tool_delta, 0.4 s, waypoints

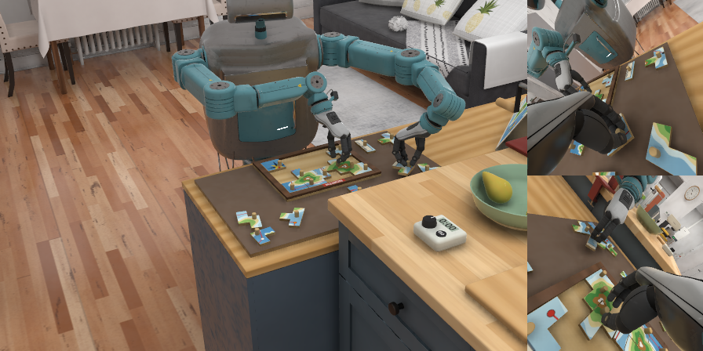R 166 908 1774, -4 100 -3, 56 0 -83, 20, tips 15 28 124, 23 65 125, 7 63 125. L 367 912 1726, 0 100 -1, 88 0 -48, 5, tips 16 -36 124, 24 -56 125, 7 -56 125. Base. Camera 968, -3 48 88, 100 6 0

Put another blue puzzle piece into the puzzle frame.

R445518476500501488498t500501500i500500500m500500500 L496451475500500514495t500497499i499502499m500502499
